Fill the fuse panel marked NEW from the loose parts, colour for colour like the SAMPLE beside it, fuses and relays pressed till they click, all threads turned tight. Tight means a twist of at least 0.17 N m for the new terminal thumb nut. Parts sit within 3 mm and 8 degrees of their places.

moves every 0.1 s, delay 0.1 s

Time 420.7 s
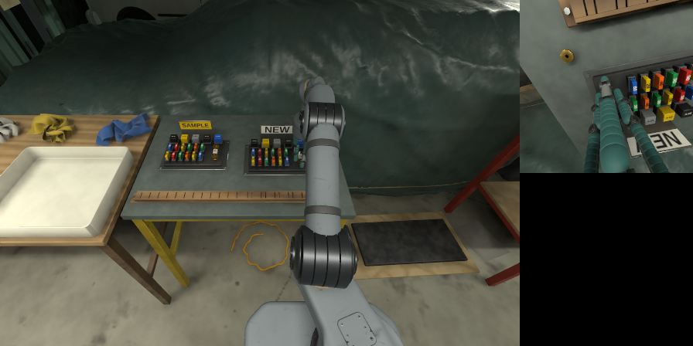C549 R543673421500600500416500445030e536586364 E500549

hold
hold
R500500500500500500487
hold
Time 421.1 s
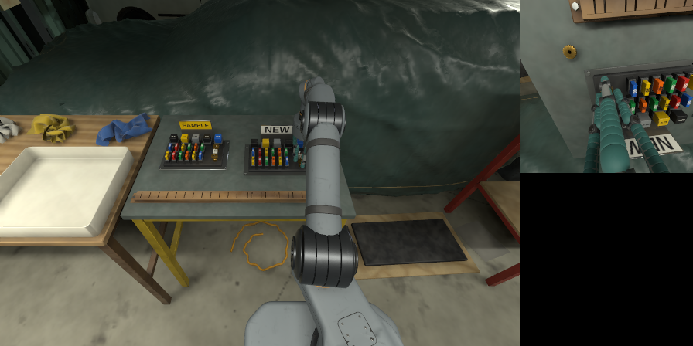C549 R543673421500600500421500439030e536586364 E500549

hold
hold
hold
hold
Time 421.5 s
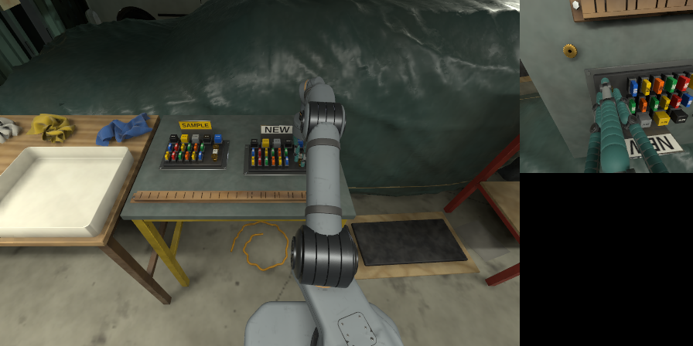C549 R543673421500600500421500439024e536586364 E500549

R500500499500500501490
hold
hold
hold
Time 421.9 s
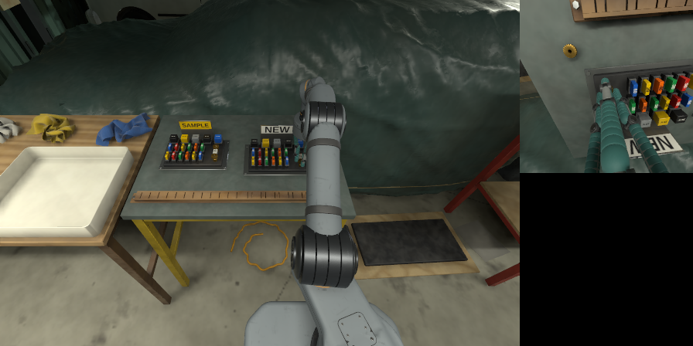C549 R543673421500600500421500439023e537585364 E500549

hold
R500500499499503500500
R500500499499506500500
R500500499500509500500
R500500499500509500500
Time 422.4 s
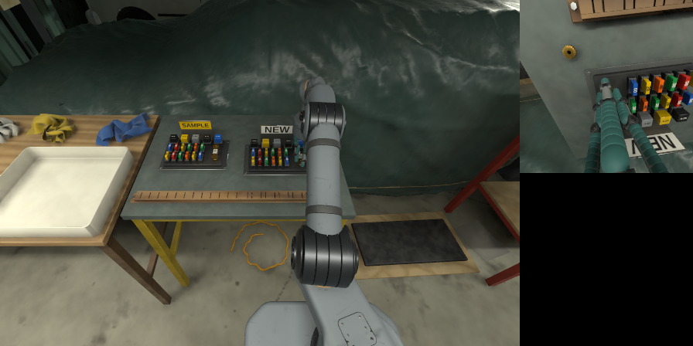C549 R543673421500600500418500442023e537586364 E500549

R499500499500509500500
R499500499499508500500
R499500499499506500500
hold
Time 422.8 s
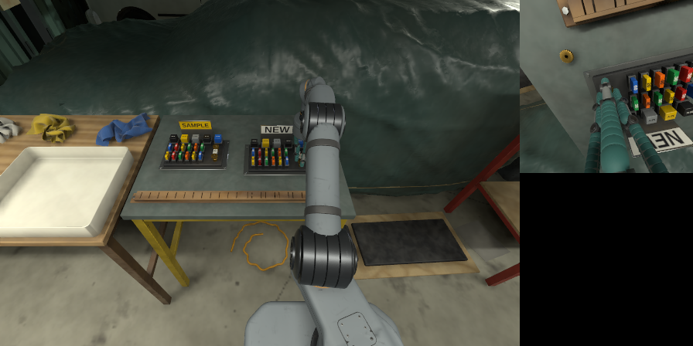C549 R543673421500600500413500451023e536586364 E500549

hold
R500500499500501500510
R500500499500501500507
hold
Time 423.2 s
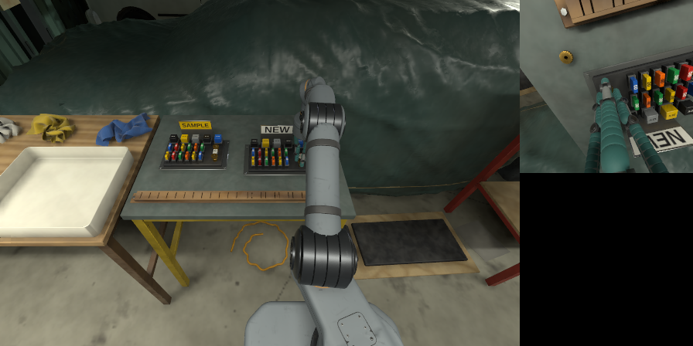C549 R543673421500600500412500452026e536586364 E500549

hold
R500498500
R500491500
R500485500500499500500
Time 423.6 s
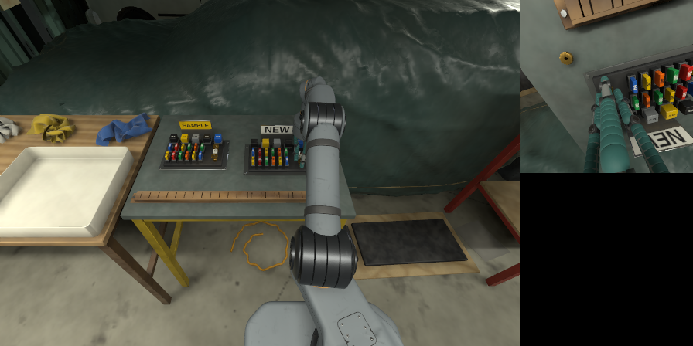C549 R543672421500600500412500453031e536586364 E500549

R503484497500494500500
R507488492500487500500
R513494485500477500500
R517498479500467501504
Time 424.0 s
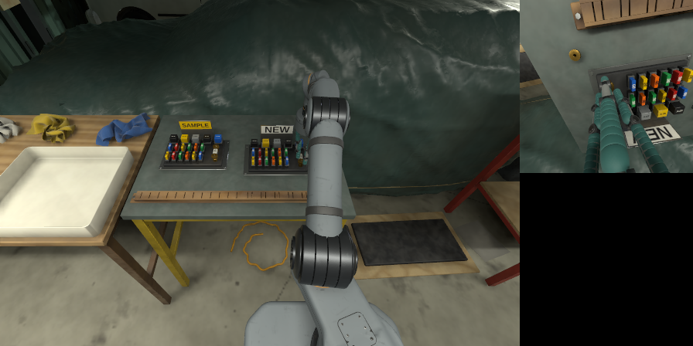C549 R545667419500600500419500441031e537581362 E500549

R521499475499461501500
R523500473499459500500
R522503474500460500500
R518507477500464501500
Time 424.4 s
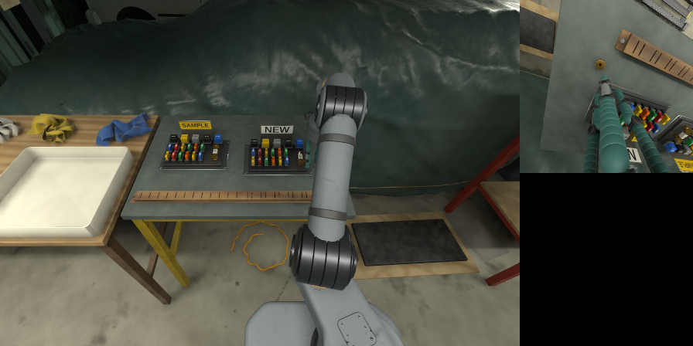C549 R554667408500600500465500406035e541571356 E500549

R514513483499473500500
R509518490499483500500
R504516495499492500500
R501510498
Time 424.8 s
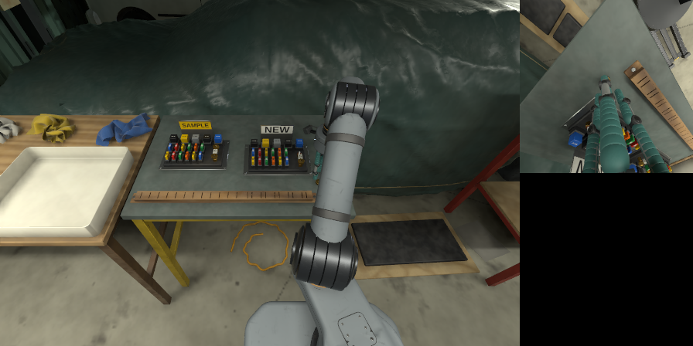C549 R559673402500600500499500400035e545568353 E500549

R500505500
hold
Re497503499
hold
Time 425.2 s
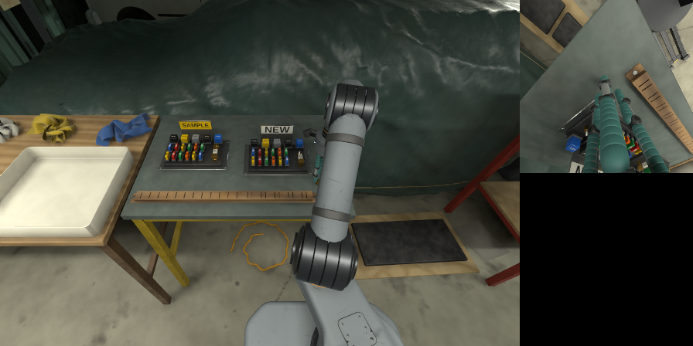C549 R559675401500600499500499400035e545570354 E500549

hold
hold
hold
R500502500
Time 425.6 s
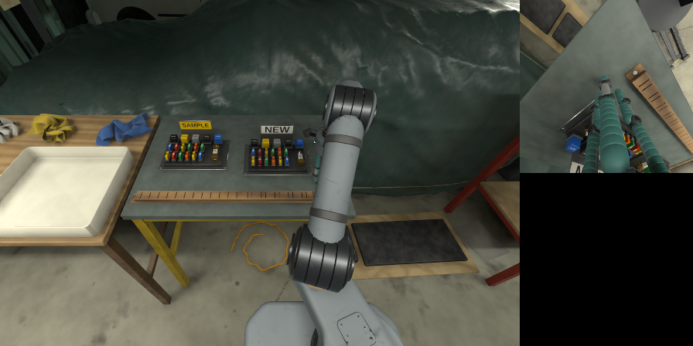C549 R559675401500600499500499400035e545570354 E500549

R499506500
R499511501
R500514501501500500500
R500512500
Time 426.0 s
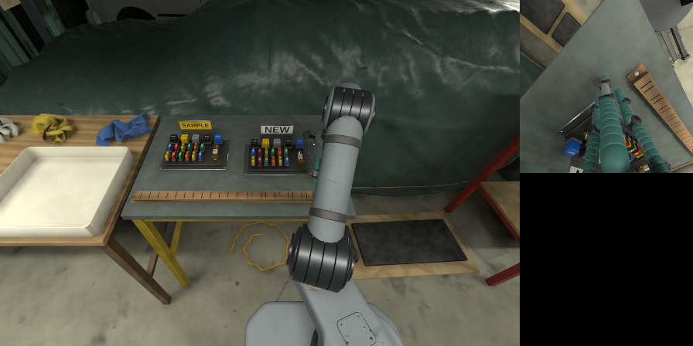C549 R559678402500600499500499400035e545572355 E500549

R500508500
R499504500
R500503500
R500502500
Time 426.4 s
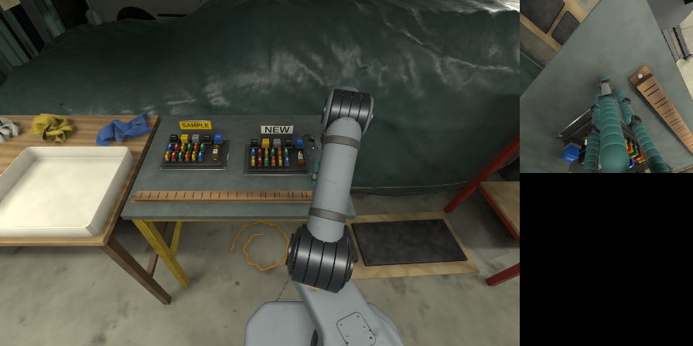C549 R559681402500600500500500400035e545574355 E500549

hold
hold
R500500500500500500486
hold
hold
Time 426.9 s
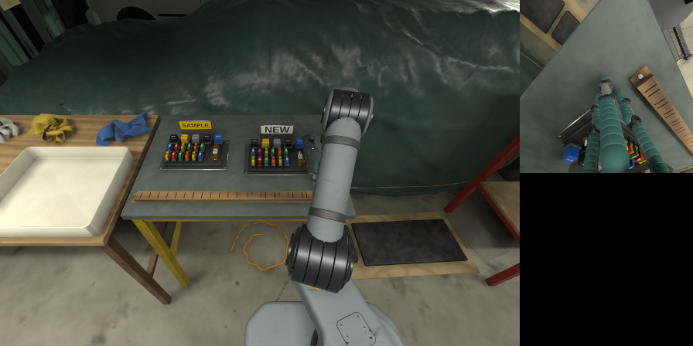C549 R559681402500600500500500400033e545574356 E500549

hold
hold
R500500500500500500494
hold
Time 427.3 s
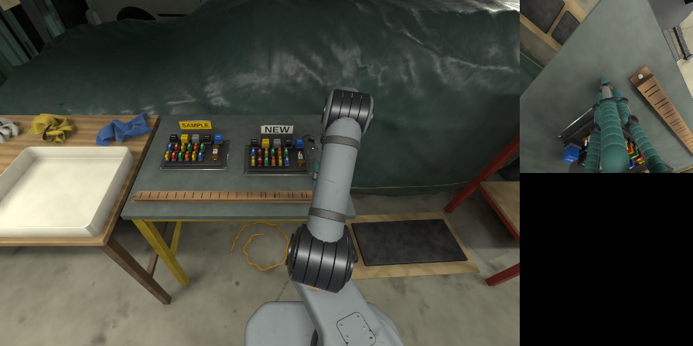C549 R559681402500600500500500400024e545574356 E500549

hold
R500491500
R500481500500499500500
R499470503500494500500
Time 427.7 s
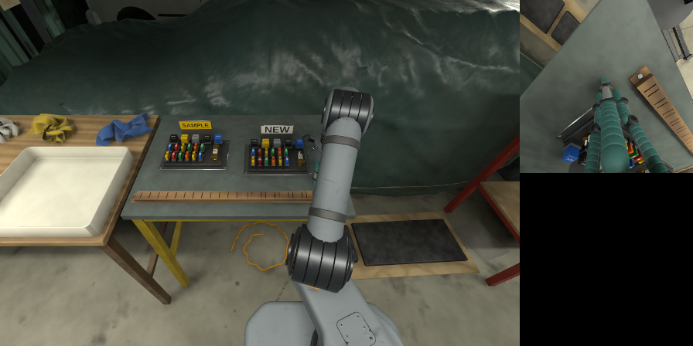C549 R559680402500600500500500400024e545573355 E500549

R497466506500488500500
R494475513501477500500
R491488519501466500500
R488495523501459500500
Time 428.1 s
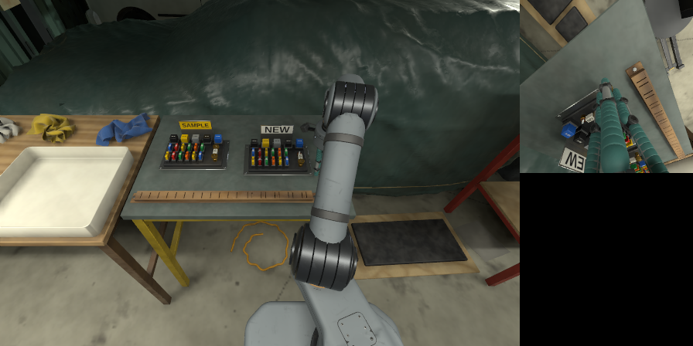C549 R558668405500600502519501402024e544568353 E500549

R488497524502457500500
R488497524503456500500
R488496524503455499500
R488496525503455498500
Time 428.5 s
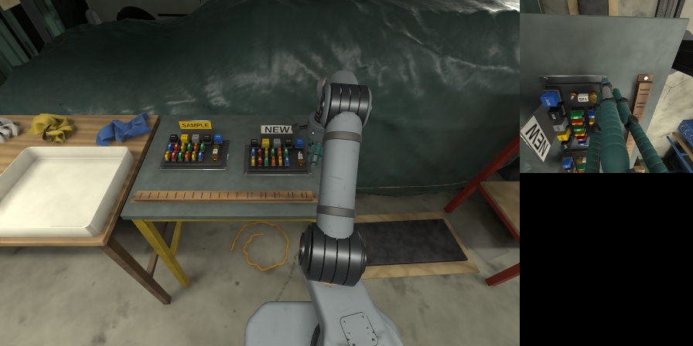C549 R553666414500600503573502432024e544571358 E500549

R488497525503455498500
R488497524503455498500
R489497524503456498500
R489500523503459498500
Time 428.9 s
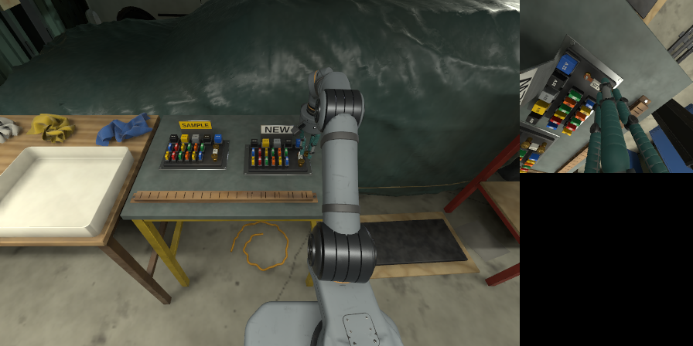C549 R547664425500600507600500493024e543577363 E500549

R490504521502464497500
R493505515502474498500
R495505509501484499500
R499502505
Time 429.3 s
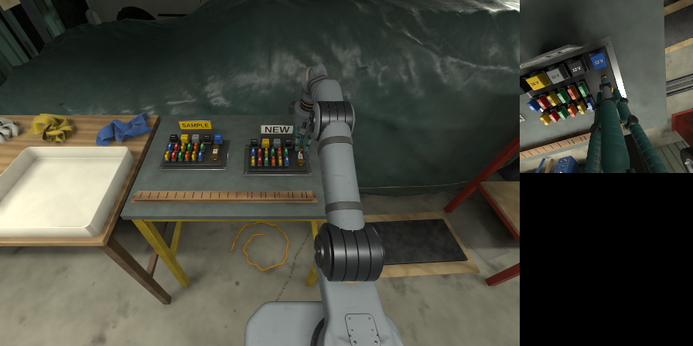C549 R543665433500600510590496544024e542587367 E500549

R499501502501498500500
hold
R500500500500500500500
hold
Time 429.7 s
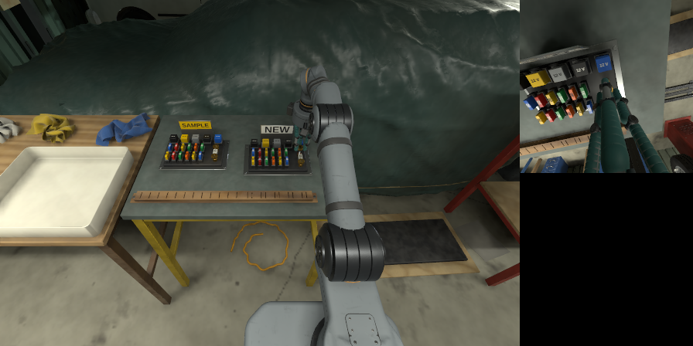C549 R543666434500599511587495549024e542589368 E500549

hold
hold
hold
R500501499
R500503499
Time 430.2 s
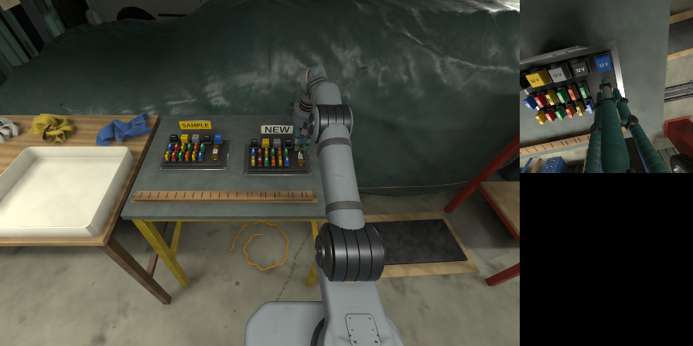C549 R543666435500599510587495549024e542590368 E500549

R501505499
R501506500501500500500
R501505501
R500504501
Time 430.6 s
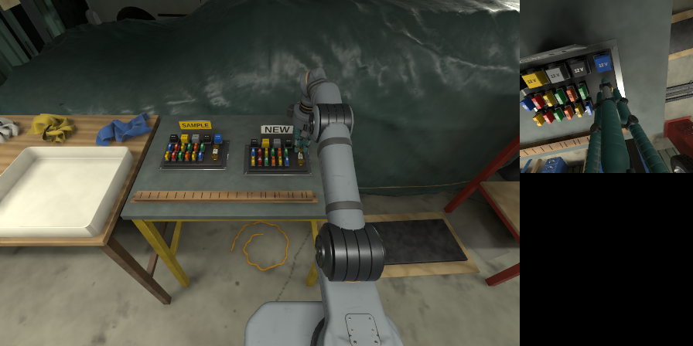C549 R543668434500599511587495549024e543588368 E500549

R500505500
R500505501
R500505501
R500505500
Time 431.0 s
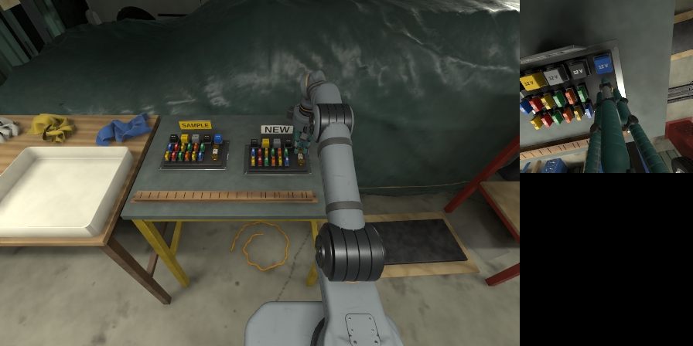C549 R543670435500599511587495549024e543589368 E500549

R500505500
R500500500
hold
hold
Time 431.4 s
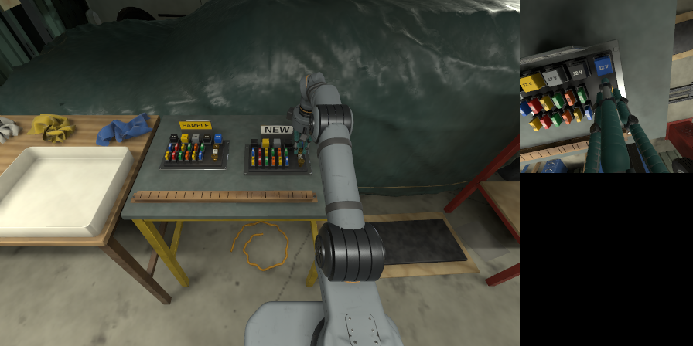C549 R543671435500599512587495549024e543590368 E500549

hold
hold
hold
R500500500500500500510
R500500500500500500507
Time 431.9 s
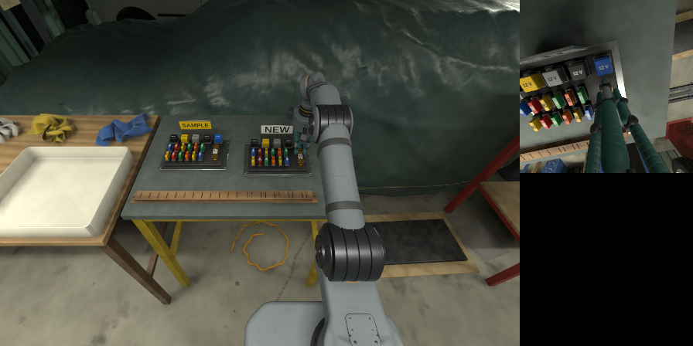C549 R543671435500599511587495549024e543590368 E500549

hold
hold
hold
R500495500499500500500
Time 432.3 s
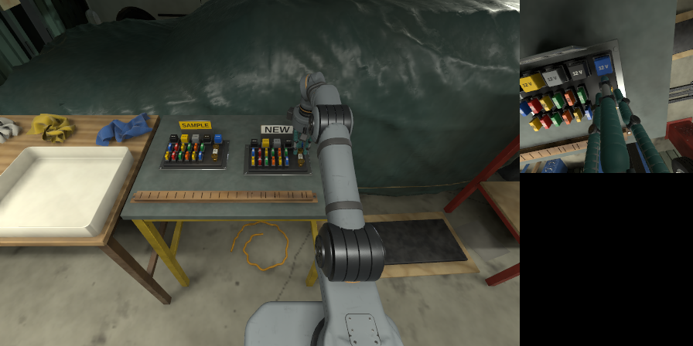C549 R543671435500599511587495549031e543590368 E500549

R500489500
R500490500499486498500
R500495500500467497500
R500500500500455496500
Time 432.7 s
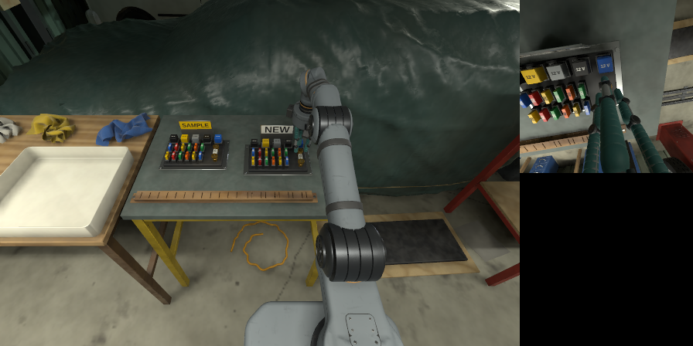C549 R543668435500599510578494562031e543591369 E500549

R501500500500453496500
R500500500500453495500
R500500499500453495478
R499500499500452496500
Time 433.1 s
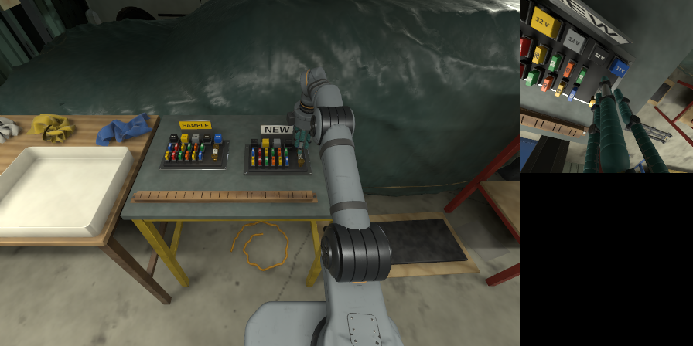C549 R543668435500599510520490597031e544591368 E500549

R501500500500453496500
R500500500500467497500
R500500500500486498500
hold
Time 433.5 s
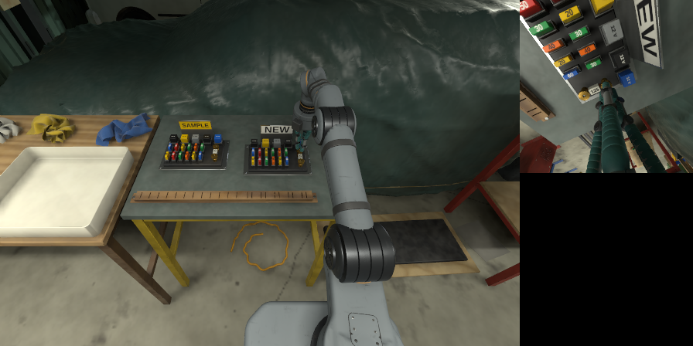C549 R543668435500599510465490593008e544591368 E500549

hold
R500503500
R500506500
R500507500
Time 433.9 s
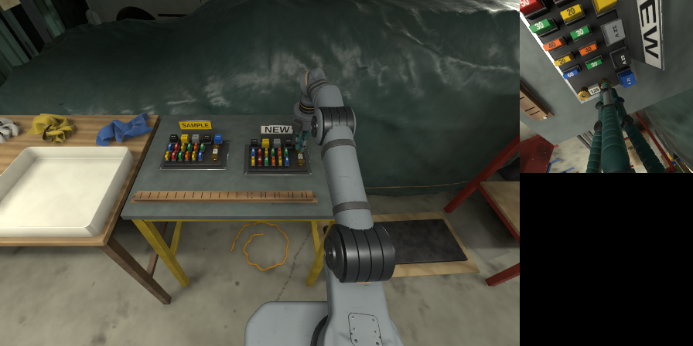C549 R543668435500599510464490593008e544591368 E500549

R500506500500504501500
R500504500500525503500
R500503500500547505500
R499503501499558505500
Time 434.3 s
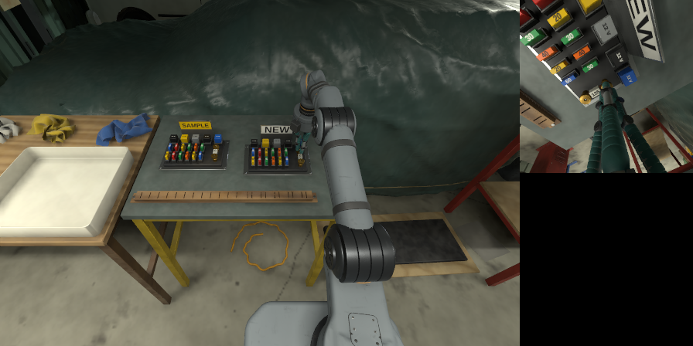C549 R543670435500599511488489599008e545592369 E500549

R499503501499561506500
R498503501500561506500
R498504501500561505500
R498503501500561505500
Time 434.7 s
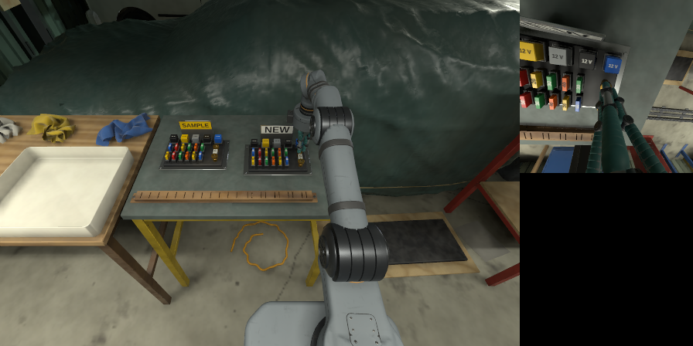C549 R543670435500599510570493571008e543591369 E500549

R499503501500560505500
R499503501500560506500
R499503501500561506500
R498503501500561506500
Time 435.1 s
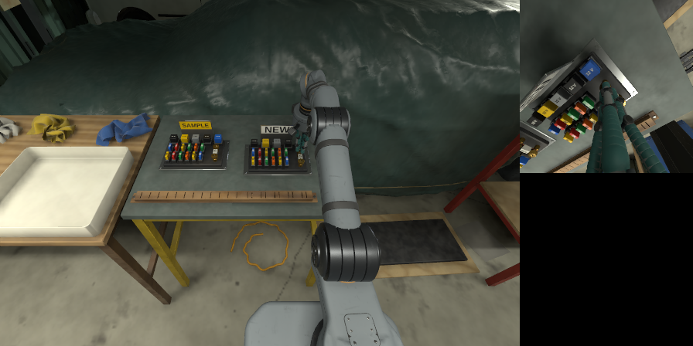C549 R544670435500600510600501491008e542592369 E500549

R498504501500560505500
R498504502500560505500
R499503502500561505500
R499504502501561506500
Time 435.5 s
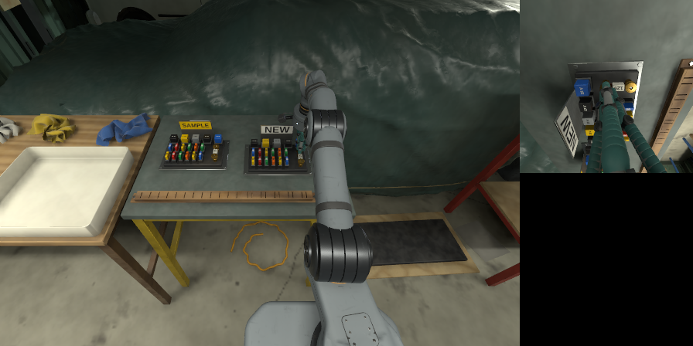C549 R544670435500600510555508417008e540593369 E500549

R498504502501560505500
R498504501500560505500
R499504502500560506500
R499504502500560506500
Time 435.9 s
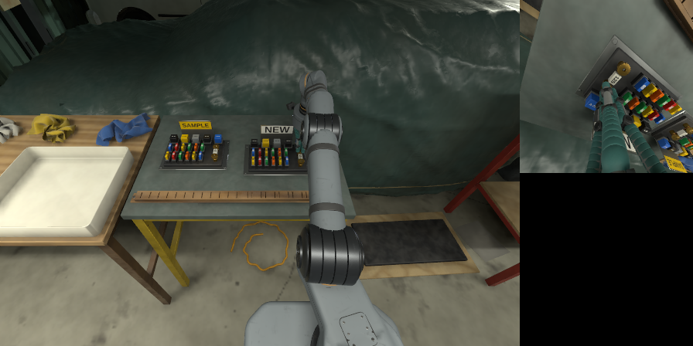C549 R544670435500599510469510406008e538596369 E500549

R498504501500560505500
R498504502500561505500
R498504502500557505500
R499504502500536504500
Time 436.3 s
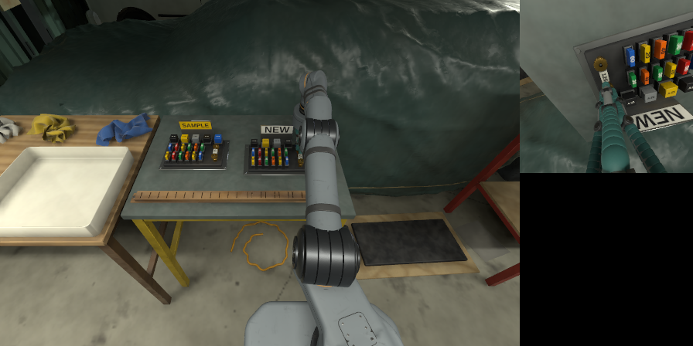C549 R544670435500599510407504464008e537600369 E500549

R498504501500514502500
hold
hold
R498499501
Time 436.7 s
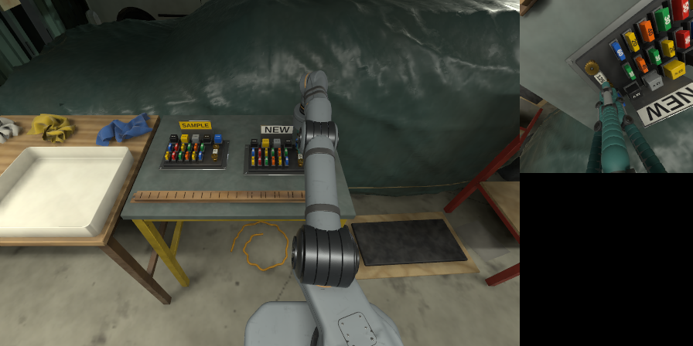C549 R544670435500599510401501486008e537602369 E500549

R498494502500495499500
R500494501500475497500e501494501
R501497500500453496500e502494499
R501499500500443495500
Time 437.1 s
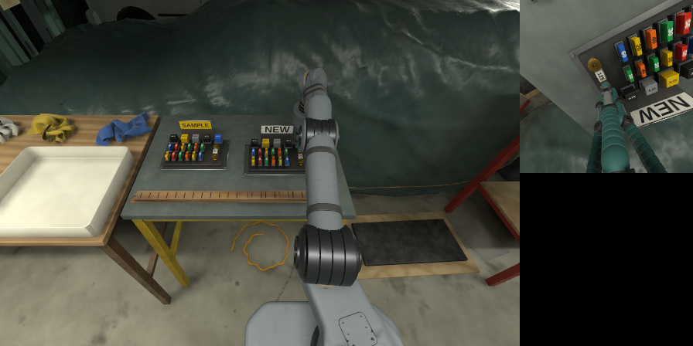C549 R543668435500600510408504462008e537600369 E500549

R500500501500440495500
R499500500500439495500
R501500500500440495500
R500500500500440495500
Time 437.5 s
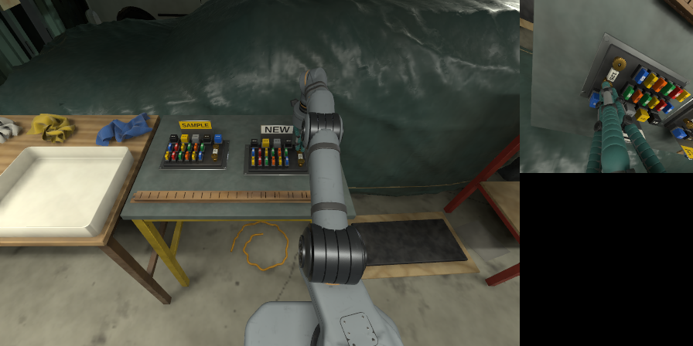C549 R543668435500600510472509404008e539596369 E500549

R500500500501440495500
R500500500500440495500
R499499500500440494500
R501500500500440494500
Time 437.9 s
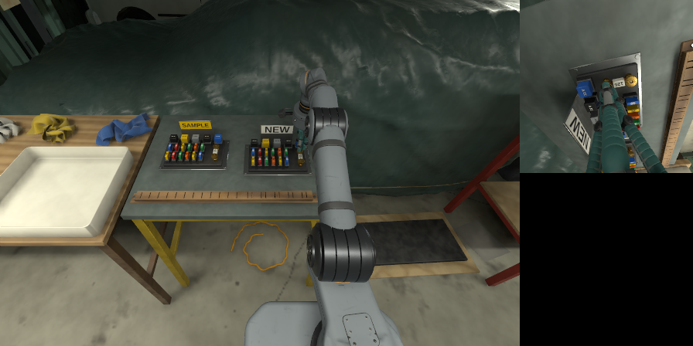C549 R543668435500600510558508419008e541592369 E500549

R500500500500440495500
R500500500500440495500
R500500500500440495500
R500500500500441495500
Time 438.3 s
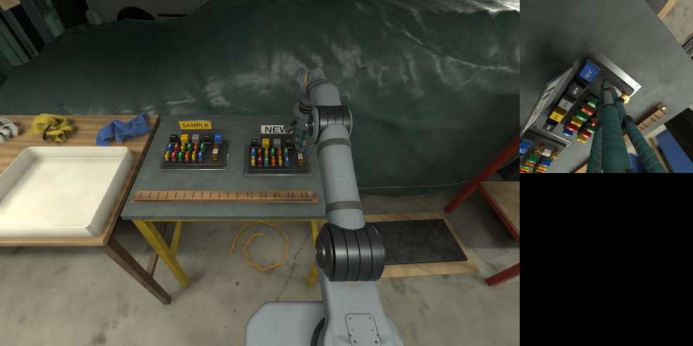C549 R543668435500599510600500494008e542590368 E500549

R500500500499440495500
R500500500499440494500
R500501500500441494500
R500501499500440495500
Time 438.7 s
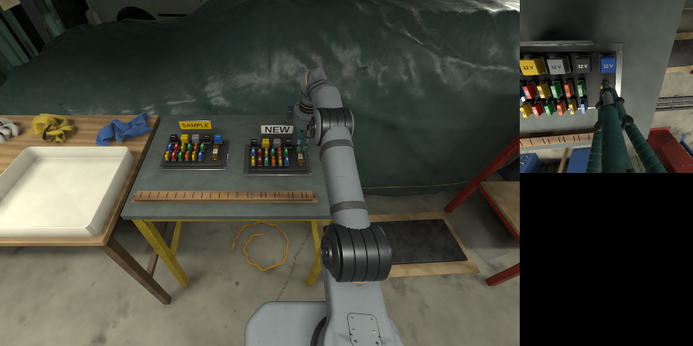C549 R543668435500599510567492574008e544592369 E500549

R501500499500440495500
R500500500500440495500
R499501500500445495500
R500505500500465496500
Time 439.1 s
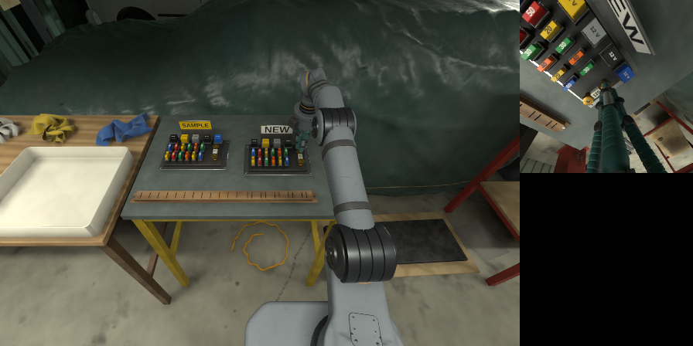C549 R543668435500599510484490598008e545592368 E500549

R500509500500491499500
R500507500500523502500
R500504500500548504500
R499504501500559506500
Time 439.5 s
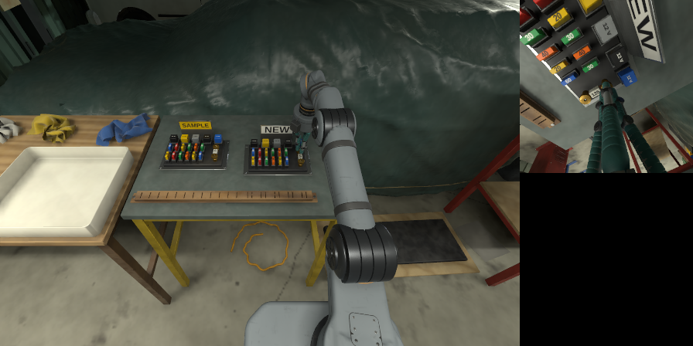C549 R543670435500599511487490599008e545592369 E500549

R498504501500561506500
R499504501500561506500
R499504502500561506500
R499504502500561506500
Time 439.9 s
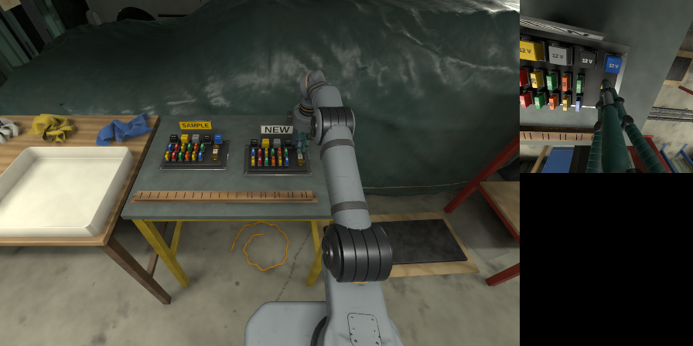C549 R543670435500599510569493572008e544591369 E500549

R499504502500561506500
R499504502500561505500
R499504502500561505500
R499504502500561506500
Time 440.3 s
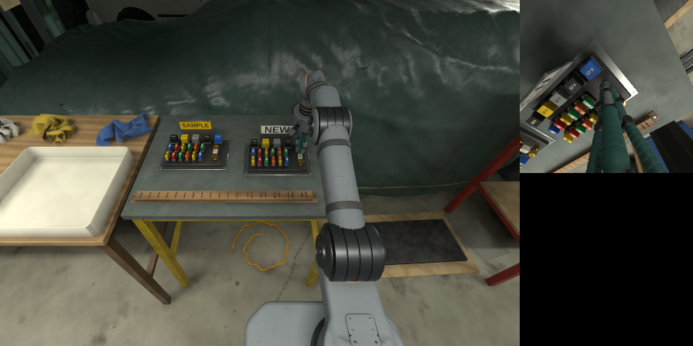C549 R543670435500600510600501491008e542591369 E500549

R499504502500561506500
R499504502500561506500
R499504502500561505500
R499504502500561505500
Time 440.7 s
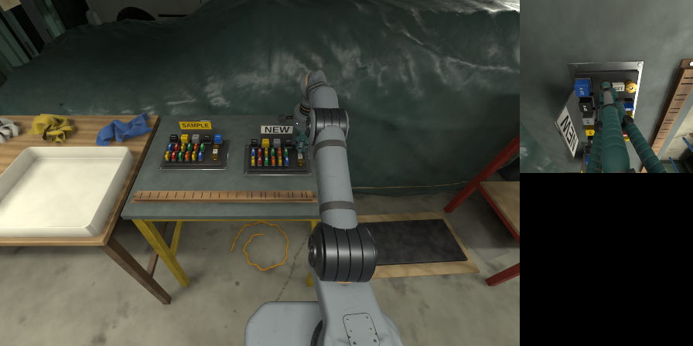C549 R543670435499600510555508417008e541592369 E500549

R499504502501561505500
R499504502501561505500
R498505502500561505500
R499505503500561506500
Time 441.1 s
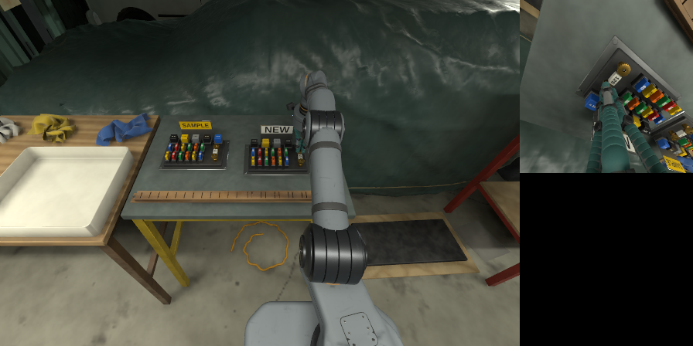C549 R544670435500599510469510405008e539594369 E500549

R499505503500561506500
R499505503500561505500
R499505502500557505500
R499504503501537503500
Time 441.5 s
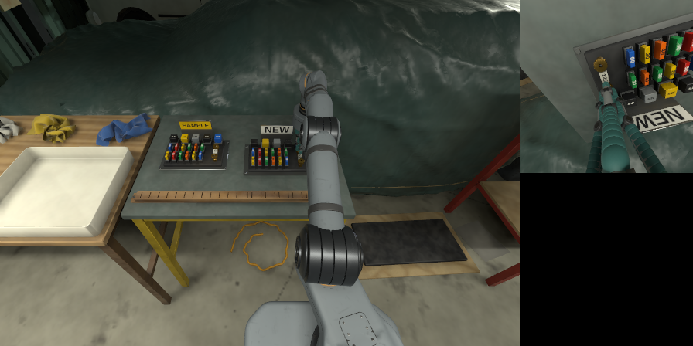C549 R543670435500600510407503464008e538598369 E500549

hold
hold
hold
R500499502500501500500
R500495502500497500500
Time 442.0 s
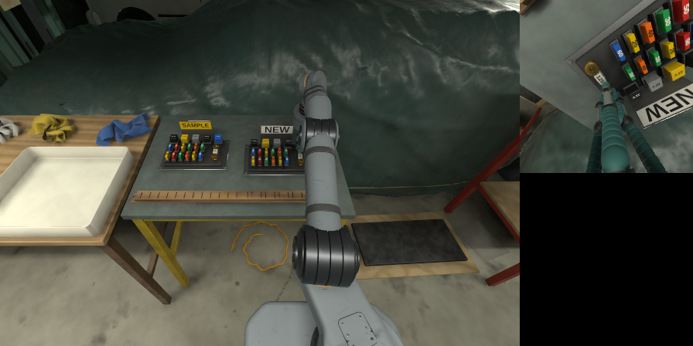C549 R543670435500599510401502485008e537599369 E500549

R500494501500476498500
R500497500500453496500
R500499500500442495500
R500500501500440494500
